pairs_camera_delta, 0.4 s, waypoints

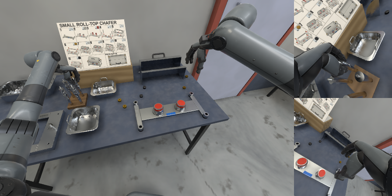R 219 -153 540, 0 70 72, -21 -70 68, 69, tips 17 4 124, 27 89 125, 6 89 125, -13 40 66. L -459 -105 735, -2 70 71, -28 68 -68, 14, tips 17 -31 123, 25 -62 124, 6 -61 125, -13 -42 56. Base. Camera 603, 0 -70 -71

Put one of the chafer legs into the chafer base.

R: position x=+0 y=+0 z=-1 grip=-1 thumb thumb_x=+0 thumb_y=+1 thumb_z=+0 index index_x=+0 index_y=+0 index_z=+0 middle middle_x=+0 middle_y=+0 middle_z=+0 ring ring_x=+0 ring_y=+0 ring_z=+0 | L: position x=+10 y=-54 z=-57 rotation rx=-0.1 ry=+0.0 rz=+0.0 grip=-13 thumb thumb_x=+3 thumb_y=-26 thumb_z=-11 index index_x=-1 index_y=+15 index_z=-5 middle middle_x=+0 middle_y=+13 middle_z=-7 ring ring_x=+0 ring_y=+0 ring_z=+0 | base forward=+0 left=+0 turn_left=+0.0
